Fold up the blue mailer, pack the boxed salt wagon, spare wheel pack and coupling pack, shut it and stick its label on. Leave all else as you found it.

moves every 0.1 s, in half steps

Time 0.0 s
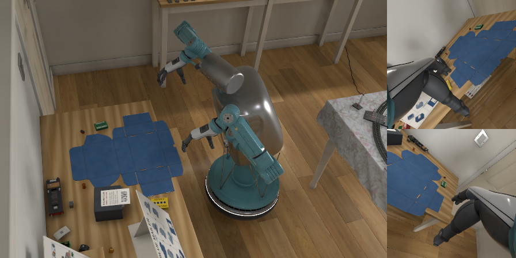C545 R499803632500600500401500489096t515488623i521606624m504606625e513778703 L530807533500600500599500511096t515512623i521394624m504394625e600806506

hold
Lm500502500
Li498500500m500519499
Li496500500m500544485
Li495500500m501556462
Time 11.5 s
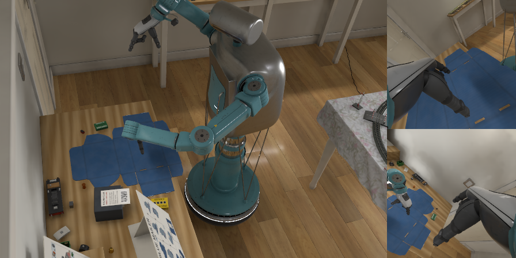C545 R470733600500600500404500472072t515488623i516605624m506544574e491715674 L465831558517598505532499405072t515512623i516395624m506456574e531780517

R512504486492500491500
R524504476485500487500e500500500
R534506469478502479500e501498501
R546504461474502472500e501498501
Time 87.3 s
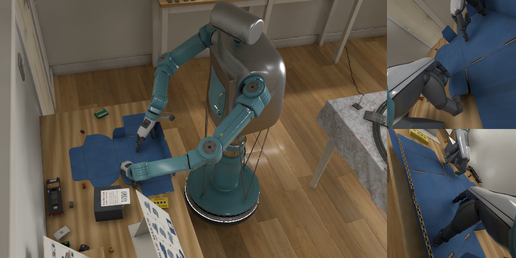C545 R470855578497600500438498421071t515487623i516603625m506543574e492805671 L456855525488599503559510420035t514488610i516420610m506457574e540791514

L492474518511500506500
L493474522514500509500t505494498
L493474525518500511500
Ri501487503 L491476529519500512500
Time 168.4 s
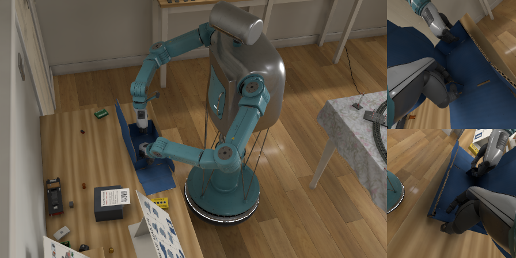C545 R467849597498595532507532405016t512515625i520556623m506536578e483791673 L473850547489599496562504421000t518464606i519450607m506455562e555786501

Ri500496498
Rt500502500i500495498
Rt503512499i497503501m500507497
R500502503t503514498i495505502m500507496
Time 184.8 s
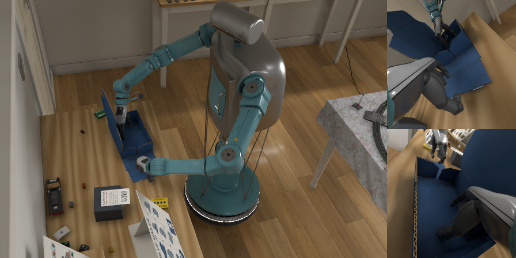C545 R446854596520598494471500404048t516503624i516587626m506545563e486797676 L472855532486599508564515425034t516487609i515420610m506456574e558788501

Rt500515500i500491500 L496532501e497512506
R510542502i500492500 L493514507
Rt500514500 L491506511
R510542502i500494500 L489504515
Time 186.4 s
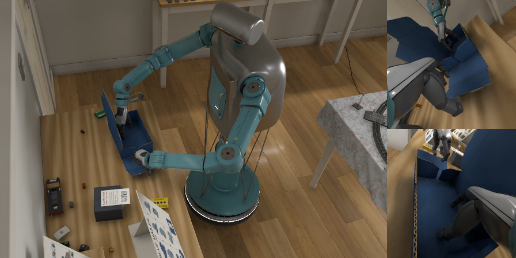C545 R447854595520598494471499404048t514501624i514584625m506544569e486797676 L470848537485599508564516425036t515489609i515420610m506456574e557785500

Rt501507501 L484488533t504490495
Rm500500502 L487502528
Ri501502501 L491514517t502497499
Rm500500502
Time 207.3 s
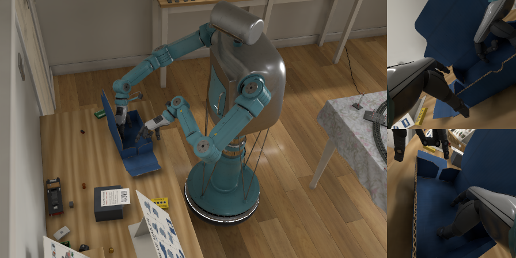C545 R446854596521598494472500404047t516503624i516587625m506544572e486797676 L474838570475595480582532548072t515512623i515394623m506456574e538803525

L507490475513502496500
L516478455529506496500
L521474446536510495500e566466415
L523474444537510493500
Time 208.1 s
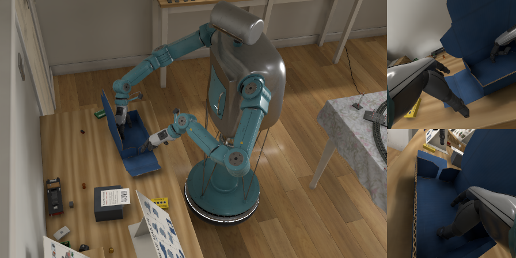C545 R446854596521598494472500404047t516503624i516587625m506544572e486797676 L484831551484595528588502547072t515512623i515394623m506456574e565790499

L516512440537502490500
L514516438537502490500
L514518438536500489500
L514518438536500489500
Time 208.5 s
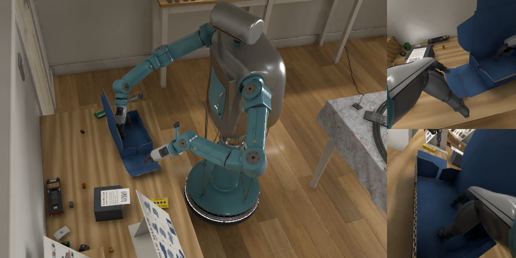C545 R446854596521598494472500404047t516503624i516587625m506544572e486797676 L488834539491585552588483544072t515512623i515394623m506456574e579782493

L516518440537502490500
L514522444536500492500
L507546464531498499500
L499570487524496505500
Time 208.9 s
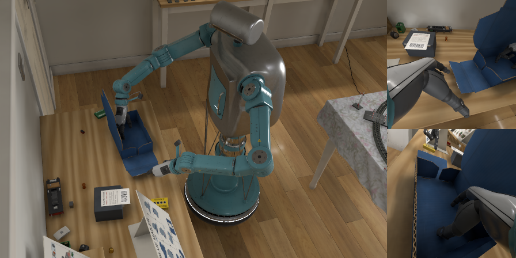C545 R446854596521598494472500404047t516503624i516587625m506544572e486797676 L491840530493570571587470538072t515512623i515394623m506456574e584779492

L494572508513496505500e487530509
L489558521
L483536529
L481518533
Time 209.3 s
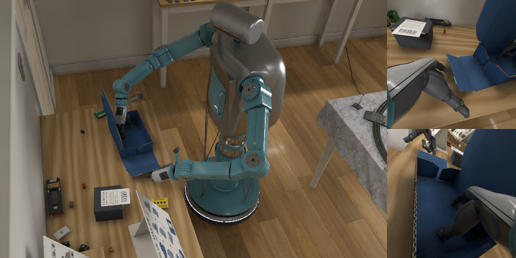C545 R446854596521598494472500404047t516503624i516587625m506544572e486797676 L489850534490567574587470539072t515512623i515394623m506456574e581785494

L480506537
L480504540
L480502537
L481500533499500499500
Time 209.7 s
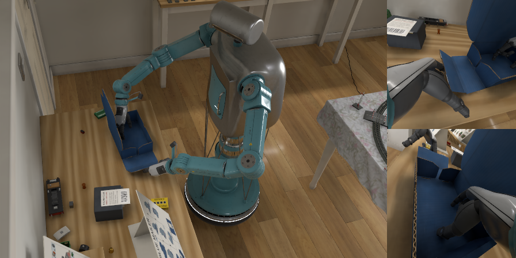C545 R446854596521598494472500404047t516503624i516587625m506544572e486797676 L485851542490567573587470539072t515512623i515394623m506456574e577788496

L486490526494502497500
L492478521490504495500
L495468518477506499500i501500500
L494468517470508503500
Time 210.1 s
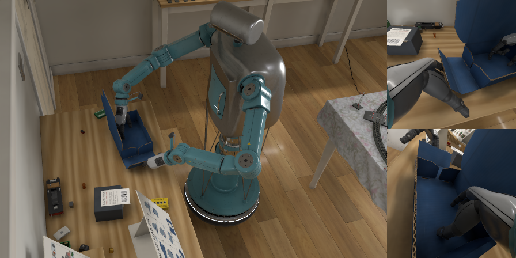C545 R446854596521598494472500404047t516503624i516587625m506544572e486797676 L484847546493574567588472539072t515512623i515394623m506456574e574788496

L494478511479506503500i501501500
hold
Li501502500
Li501503501
L496502501500500500500i501505502
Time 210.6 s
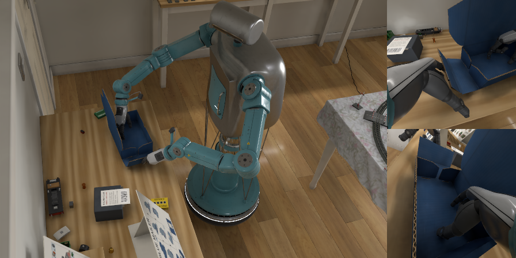C545 R446854596521598494472500404047t516503624i516587625m506544572e486797676 L484844548494580560589477540072t515512623i515395623m506456574e573788496

Li502507503
Li502508502
Li502508502
Li501507502
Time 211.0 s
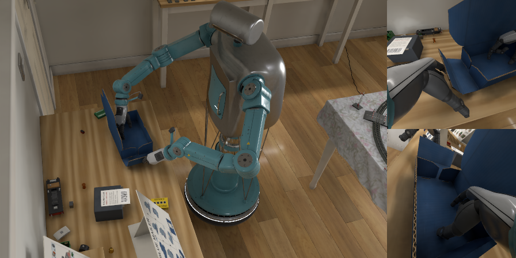C545 R446854596521598494472500404047t516503624i516587625m506544572e486797676 L484844548493580560589478540069t515512623i515400625m506456574e573788496

Li501506502
hold
hold
hold
hold
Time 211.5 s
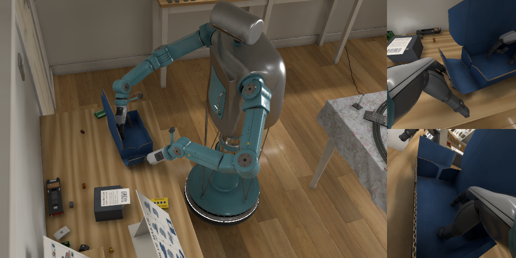C545 R446854596521598494472500404047t516503624i516587625m506544572e486797676 L484844548493580560589478540067t515512623i515405626m506456574e573788496

Li501502500
Li501501500
hold
Li501500500
hold
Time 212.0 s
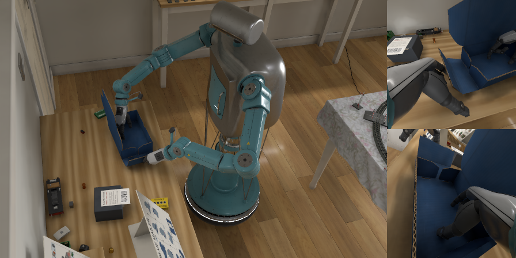C545 R446854596521598494472500404047t516503624i516587625m506544572e486797676 L484844548493580560589478540067t515512623i515404626m506456574e573788496

Li502500500
hold
hold
Li501502501
hold
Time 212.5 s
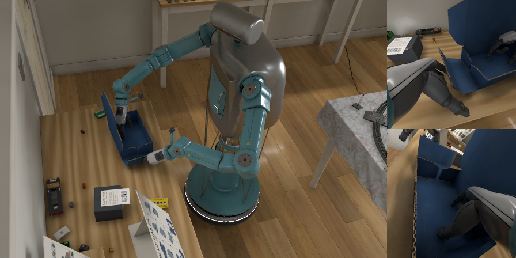C545 R446854596521598494472500404047t516503624i516587625m506544572e486797676 L484844548493580560589478540067t515512623i516404626m506456574e573788496

hold
hold
Li501501500
hold
Li501500500
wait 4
Li501500500
hold
hold
Li500499500
hold
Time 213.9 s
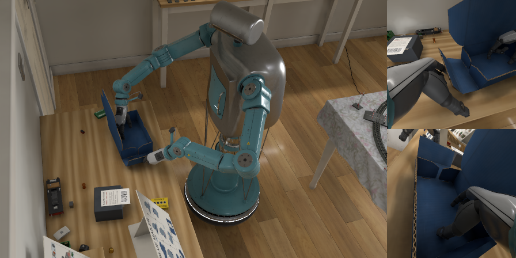C545 R446854596521598494472500404047t516503624i516587625m506544572e486797676 L484844548493580560589478540068t515512623i516403626m506456574e573788496

hold
Li501500500
hold
hold
Li501499500
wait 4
L492488515486502502500
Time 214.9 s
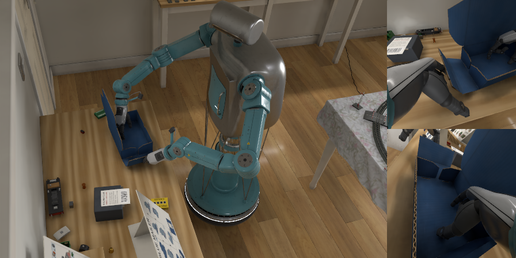C545 R446854596521598494472500404047t516503624i516587625m506544572e486797676 L484844548493581559589478540068t515512623i515403626m506456574e573788496

L489472529469502504500
L482468540462500505500i502499499
L481474544462500505500
L478480547460498504500
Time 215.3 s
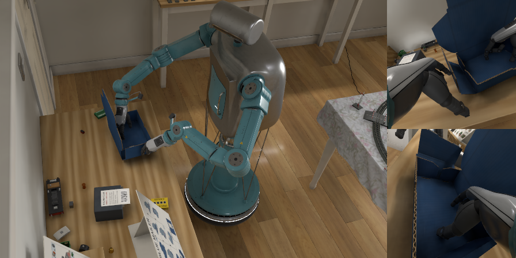C545 R446854596521598494472500404047t516503624i516587625m506544572e486797676 L481838554490592538590491544068t515512623i516402625m506456574e565791500

L478484550460498504500i501501501e420520543
L476490551460496504500i501502502e417518551
L476498551460494504500i501503502e415522561
L476506548462494502500i501501500
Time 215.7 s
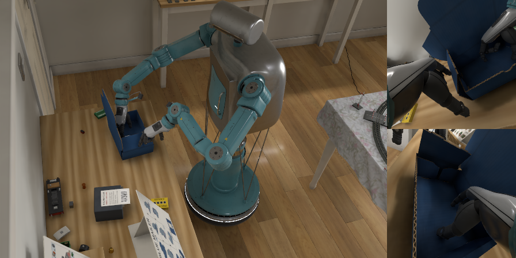C545 R446854596521598494472500404047t516503624i516587625m506544572e486797676 L477836565486599507588509547067t515512623i516404627m506456574e548796510

L478512541463492504500i501500499
L484514530467492505500i501497499
L490514522474492507500
L491510514484496506500
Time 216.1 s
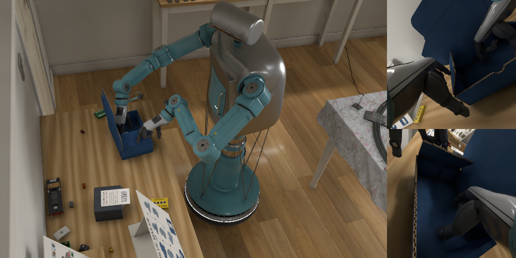C545 R446854596520598494472500404047t516503624i516587625m506544572e486797676 L474838570481597485584524549069t515512623i515401625m506456574e537799523

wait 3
Li501501500
Li502501500
hold
Li502502501
hold
Li502503501
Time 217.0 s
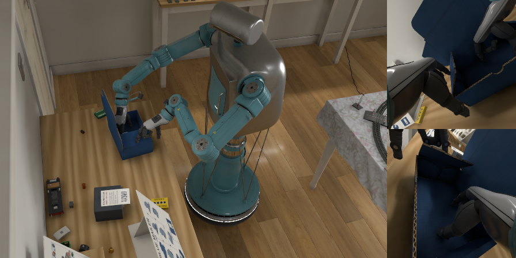C545 R446854596521598494472500404047t516503624i516587625m506544572e486797676 L474838570480597483583526549068t515512623i515401625m506456574e536800524

Li502503501
Li502503501
Li502503501
hold
Li502503501
hold
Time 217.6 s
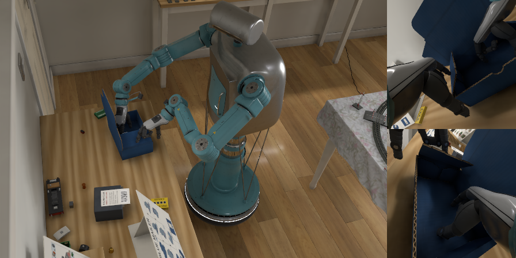C545 R446854596521598494472500404047t516503624i516587625m506544572e486797676 L474838570480596483583526549068t515512623i515402626m506456574e536800524

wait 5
Li502502500
hold
hold
hold
Li502503501
Li502504501
hold
Li502505501
Li502505502
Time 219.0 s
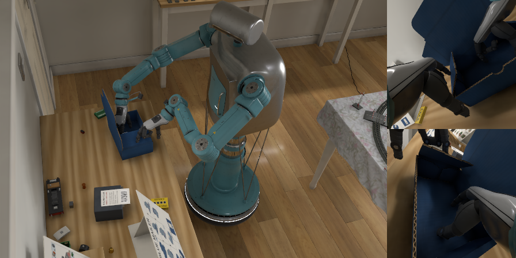C545 R446854596521598494472500404047t516503624i516587625m506544572e486797676 L474838570480597483583526549068t515512623i516402625m506456574e536800524

L499506501500502497500i502506502
hold
hold
Li502505501
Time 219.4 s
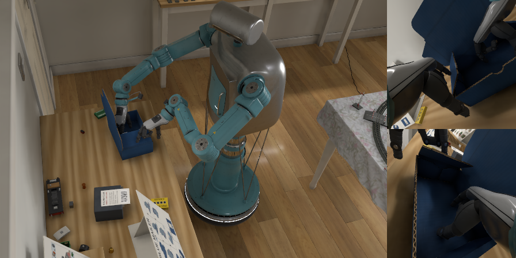C545 R446854596521598494472500404047t516503624i516587625m506544572e486797676 L474838570480597483583526549068t515512623i516403626m506456574e536800524

hold
Li501504500
hold
Li501503501
Li501504501
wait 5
Li501505501
hold
hold
hold
hold
Li501506501
hold
hold
hold
Li501506501
hold
hold
Li502506502
hold
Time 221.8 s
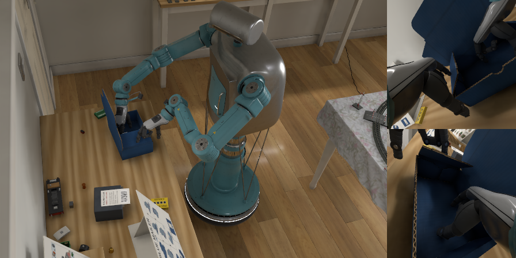C545 R446854596521598494472500404047t516503624i516587625m506544572e486797676 L474837570480596483583526549067t515512623i515404626m506456574e536800524

hold
L497506500
Li501504500
Li501503500
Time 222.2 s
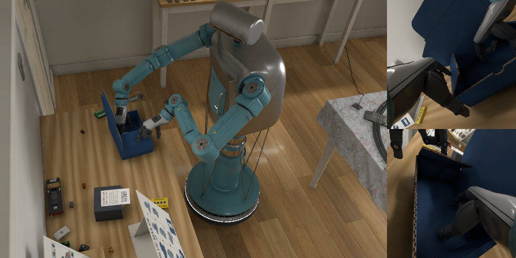C545 R446854596521598494472500404047t516503624i516587625m506544572e486797676 L474837570480596483583526549067t515512623i516405627m506456574e536800524

Li501502500
Li501502500
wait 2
Li501504501
hold
Li501505502
Li501504501
hold
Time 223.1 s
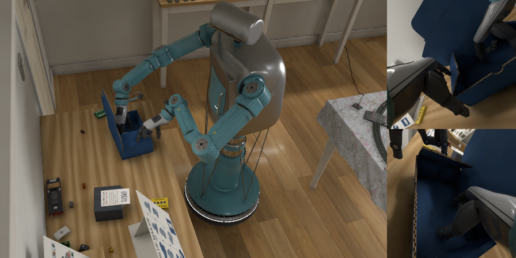C545 R446854596521598494472500404047t516503624i516587625m506544572e486797676 L474837570480597483584526549067t515512623i516404626m506456574e536800524

hold
Li501503500
hold
hold
Li501504501
hold
hold
Li501505501
hold
hold
hold
Li501505501
Li501506501
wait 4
Li501506502
hold
Li501506501
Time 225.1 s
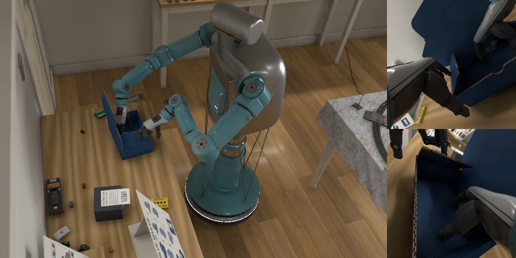C545 R446854596521598494472500404047t516503624i516587625m506544572e486797676 L474837570480597483584526549067t515512623i516405627m506456574e536800524

Li501505500
Li501503500
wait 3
Li501503501
hold
hold
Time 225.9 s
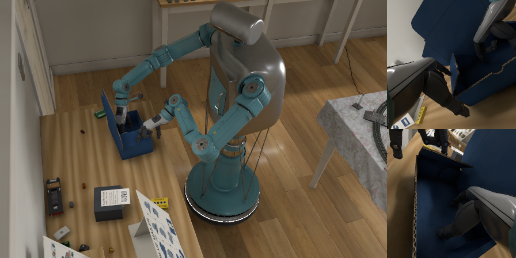C545 R446854596521598494472500404047t516503624i516587625m506544572e486797676 L474837570480597483584526549067t515512623i515404626m506456574e536800524

hold
L494510500497510497500
L492516500493518495500i501503500
L487516498493516490500
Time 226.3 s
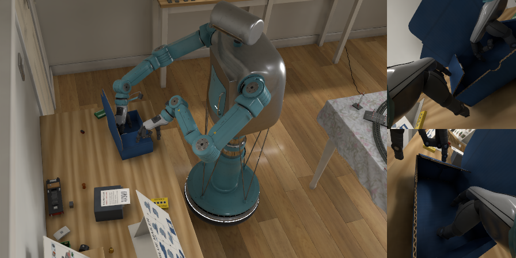C545 R446854596520598494472500404047t516504624i515587625m506544572e486797676 L473838570480596481587526541066t515512623i514406626m506456574e536799523

Rt499505500 L484514501497510484500i502501500
Rm500500499 L484514501498506483500
L484514501498506483500i503500501
Rt499504501 L483516499497502481500
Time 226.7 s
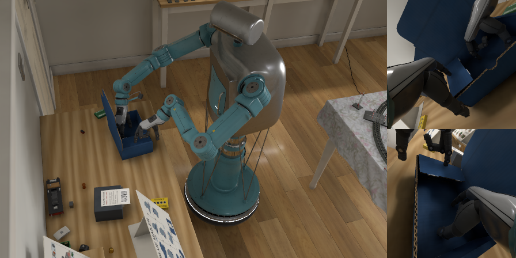C545 R446855596520598494472500404047t516504624i516588625m506544572e486797676 L471839571489597479591518537067t515512623i515405626m506456574e534797524

L482516498497500481500i503502501
Rm500500501 L483516496497500481500e482488513
L486516494497500481500i501501500
L489516494497498481500
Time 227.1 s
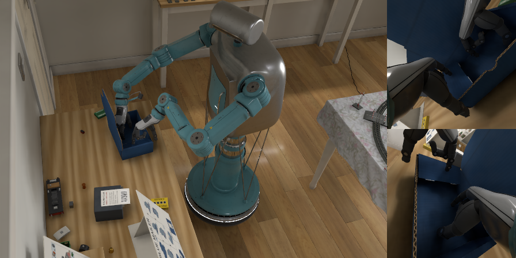C545 R446854596521598494472500404047t516504624i516588625m506544572e486797676 L469841570499597476592510537067t515512623i517405626m506456574e530795528

Ri500500501 L490514495497498481500
Rt499505500i500499501m500500499 L489514494499500482500i500501500
Rt499506500 L490516492501500483500i499500500
Rt499508500i500496500m500500498 L493518493501498486500
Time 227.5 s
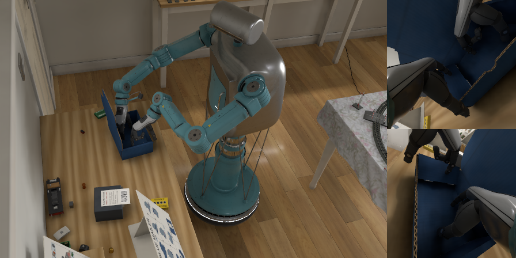C545 R446854596520598494472500404046t516504624i516588626m506544572e486797676 L468843570510596475593500537067t515512623i517405626m506456574e528794531

Rt499510500i500494500m500500497 L493520495499498490500i499501500
Ri500495500m500500497 L492518500i499500500
Rt499508501i500496501m500500497 L493516501
Rt499507501i500497501 L494510500
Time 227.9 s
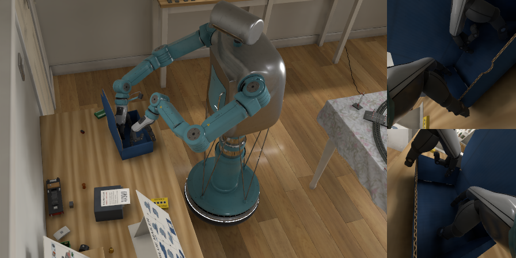C545 R446854596520598494472500404047t516504624i516587625m506544568e486797676 L467845571513596474593498537067t515512623i516404626m506456574e527795533

Rt499506501i500498500
Rt499507501i500498500m500500501 Li499501500
Rt499511500i500494500m500501500
Rm500501498
Rt499510500i500495500m500500497 Li499500500
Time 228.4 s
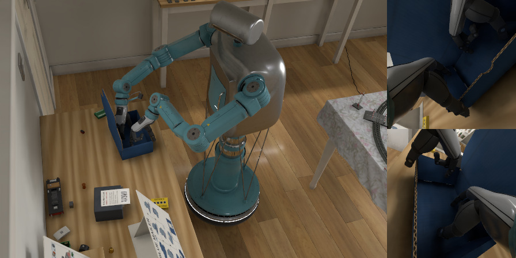C545 R446854596520598494472500404047t516504624i516587625m506544567e486797676 L467845571513596474593497537067t515512623i516405626m506456574e527795533

Rt499509500i500496500m500500498
Rt499507500i500497500
Rt499506501i500498501m500500501
Rt499505501i500499501m500500503
Ri499499500m500499504
hold
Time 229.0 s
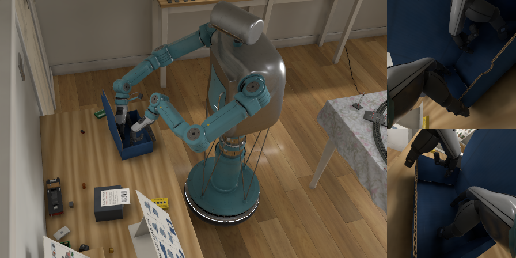C545 R446854596520598493472499404047t517504624i516587626m506544567e486797676 L467845571513596474593497537067t515512623i516404626m506456574e527795533

Rt499509501i500495500 Li499499500
Rt499510500m500500498
Rt499508500i500496500
Rt499507500i500498500 Li499499499
Rt499506501 Li499498499
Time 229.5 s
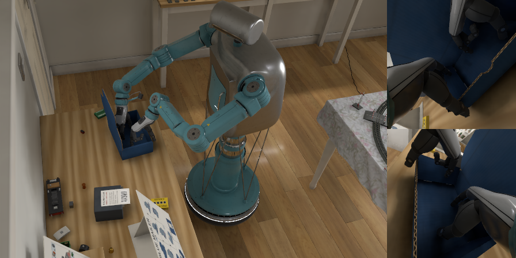C545 R446855596520598494472500404047t516504624i516587625m506543567e486797676 L467845571513596474593497537067t515512623i516404626m506456574e527795533

Rt499505501i500499501m500500501
Rm500500502 Li499498499
Rm500500503
Rm500500503
Rt499509501i500496500m500500501 Li499501501
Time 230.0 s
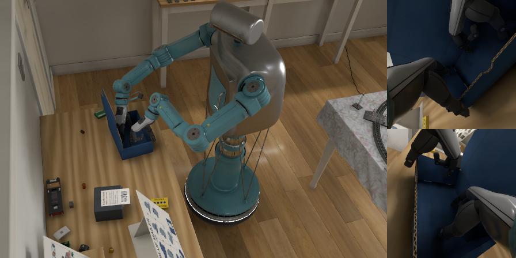C545 R446854596520598493472499404046t517504624i516587626m506543570e486797676 L467845571513596474593497537068t515512623i516403625m506456574e527795533

Rt499511501i500493500m500500498 Li499502501
Rt499512500m500500497
Rm500500497 Li499500499
Rm500500497 Li499499499
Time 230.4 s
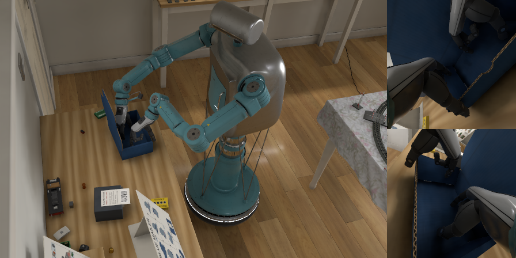C545 R446854596520598493472500404046t517504624i516587626m506543567e486797676 L467845571513596474593497537067t515512623i516404626m506456574e527795533

Rt499511500i500494500m500500497
Rt499509500i500495500
Rt499508501i500496500m500501499
Rt499507501i500498500m500501501 Li498501500
Rt499506501m500500502
Rt498505500i499499500m500500503 Li498502501
Ri499500500m500499504 Li499502501
